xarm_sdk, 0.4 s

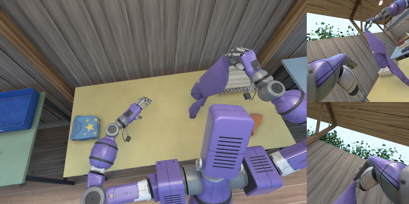R 529 -142 1398, 83 37 -41, 38 16 91, 0, tips 14 38 124, 22 50 125, 2 48 126, -12 47 122. L 461 266 1118, 47 -52 -71, -47 53 -70, 96, tips 15 12 123, 21 -106 124, 4 -106 125, -13 -107 122. Base. Camera 37 216 1943, 49 0 -87, -11 -99 -6
right.set_servo_cartesian([529.2, -142.2, 1398.0, 114.3, -0.6, 114.0])
right.set_gripper_position(0)
right.move_thumb(13.9, 38.3, 124.3)
right.move_index(21.7, 49.6, 125.2)
right.move_middle(2.4, 48.2, 125.7)
right.move_ring(-12.4, 47.3, 122.0)
left.set_servo_cartesian([461.2, 265.6, 1117.7, -135.2, 0.2, -138.0])
left.set_gripper_position(850)
left.move_thumb(15.1, 12.0, 123.1)
left.move_index(21.1, -105.7, 124.2)
left.move_middle(4.0, -106.3, 125.3)
left.move_ring(-12.5, -106.9, 121.6)
base.move(0.0, 0.0, 0.0)

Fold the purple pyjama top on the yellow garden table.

right.set_servo_cartesian([498.2, -215.3, 1395.1, 108.1, -0.7, 119.3])
right.move_thumb(19.1, 72.1, 107.0)
right.move_index(18.7, 30.6, 115.5)
right.move_middle(5.1, 37.9, 118.9)
right.move_ring(-12.4, 48.0, 122.0)
left.set_servo_cartesian([458.9, 271.6, 1115.1, -135.0, 0.1, -138.0])
base.move(-0.1, 0.2, 0.0)
